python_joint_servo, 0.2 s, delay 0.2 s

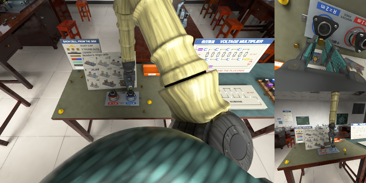R joints 123 11 -10 113 12 -9 11, 615 -374 83, -1 0 -100, 61 80 -1, 24. Torso joints 808. Base. Head -38 54. Camera 109 -47 833, 47 -36 -81, -62 -79 0
arm.servo_j([2.138, 0.195, -0.169, 1.980, 0.214, -0.161, 0.186])
arm.gripper.move(0.024)
torso.move(0.808)
base.move(0.000, 0.000, 0.000)
head.move(-0.663, 0.937)

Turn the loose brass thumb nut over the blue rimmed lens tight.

arm.servo_j([2.152, 0.196, -0.153, 2.058, 0.218, -0.092, 0.189])
arm.gripper.move(0.023)
base.move(0.000, 0.000, 0.001)
